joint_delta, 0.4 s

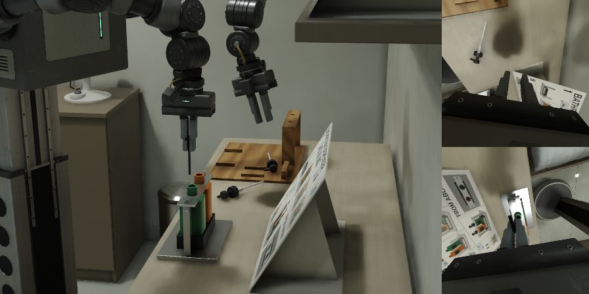R joints 105 2 -115 91 -66 15 63, 516 -39 266, -1 -1 -100, -90 -43 1, 4. L joints 102 50 -115 128 -71 -20 76, 468 335 242, 29 5 -96, 96 1 29, 23. Torso joints 862. Camera 1508 -1240 733, -58 76 -29, 80 60 -1

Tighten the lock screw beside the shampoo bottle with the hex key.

R545446472503551539093496 L505540495517486493521500
